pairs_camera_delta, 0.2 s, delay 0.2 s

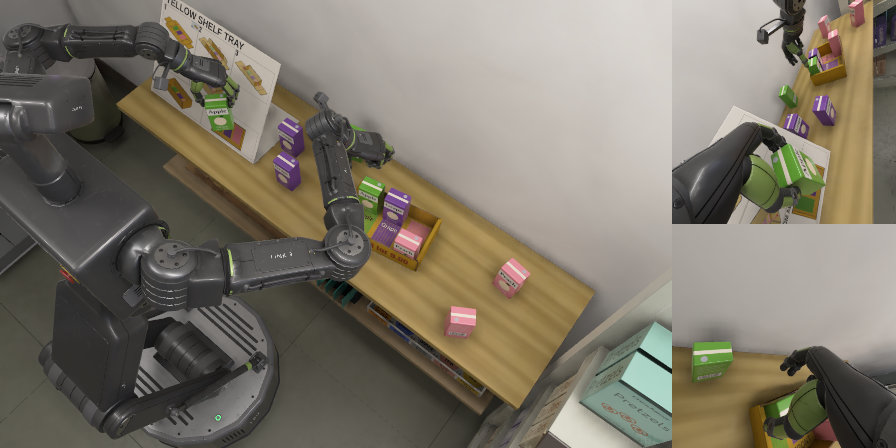R 74 -154 1415, 1 47 88, 96 -25 12, 70, tips 15 4 124, 24 89 126, 6 89 125, -10 40 66, -22 39 59. L -297 -305 1430, 1 47 88, -100 8 -2, 51, tips 14 -14 124, 24 -79 125, 6 -79 125, -10 -43 56, -22 -42 51. Base. Camera 2116, -1 -47 -88

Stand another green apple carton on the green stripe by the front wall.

R: position x=-25 y=-66 z=+35 rotation rx=+11.4 ry=+13.3 rz=+25.1 thumb thumb_x=+0 thumb_y=+0 thumb_z=+0 index index_x=+0 index_y=+0 index_z=+0 middle middle_x=+0 middle_y=+0 middle_z=+0 ring ring_x=+0 ring_y=+0 ring_z=+0 little little_x=+1 little_y=+0 little_z=+0 | L: position x=+0 y=-1 z=-1 rotation rx=+0.0 ry=+0.0 rz=+0.1 grip=-15 thumb thumb_x=+0 thumb_y=-12 thumb_z=-1 index index_x=-1 index_y=+4 index_z=+0 middle middle_x=+0 middle_y=+6 middle_z=-1 ring ring_x=+0 ring_y=+0 ring_z=+0 little little_x=+1 little_y=+0 little_z=+0 | base forward=+0 left=+0 turn_left=+0.0
